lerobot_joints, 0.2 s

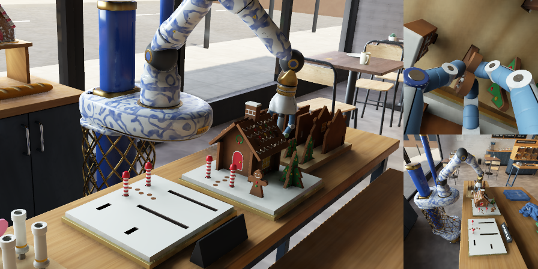R joints 13 38 36 107 -27 48 38, 474 113 66, -8 1 -100, 100 -3 -8, 11, tips 0 -15 147, 9 6 147, -12 8 146. Torso joints 579. Base. Camera 1176 -1193 573, -58 75 -33, 78 63 6
{"j1.pos": 13.4, "j2.pos": 38.2, "j3.pos": 36.0, "j4.pos": 107.4, "j5.pos": -26.7, "j6.pos": 47.9, "j7.pos": 38.5, "grip.pos": 8, "thumb_x.pos": 0.0, "thumb_y.pos": -14.9, "thumb_z.pos": 146.6, "index_x.pos": 9.5, "index_y.pos": 6.4, "index_z.pos": 146.7, "middle_x.pos": -12.0, "middle_y.pos": 7.6, "middle_z.pos": 146.3, "t1.pos": 578.8, "forward.pos": 0.0, "left.pos": 0.0, "turn_left.pos": 0.0}

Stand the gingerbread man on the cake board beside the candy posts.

{"j1.pos": 13.7, "j2.pos": 37.8, "j3.pos": 36.2, "j4.pos": 107.3, "j5.pos": -26.3, "j6.pos": 48.4, "j7.pos": 38.2, "grip.pos": 0, "thumb_x.pos": 0.0, "thumb_y.pos": -3.7, "thumb_z.pos": 142.6, "index_x.pos": 0.9, "index_y.pos": -0.1, "index_z.pos": 140.8, "middle_x.pos": -1.4, "middle_y.pos": 0.6, "middle_z.pos": 140.8, "t1.pos": 578.8, "forward.pos": 0.0, "left.pos": 0.1, "turn_left.pos": 0.0}
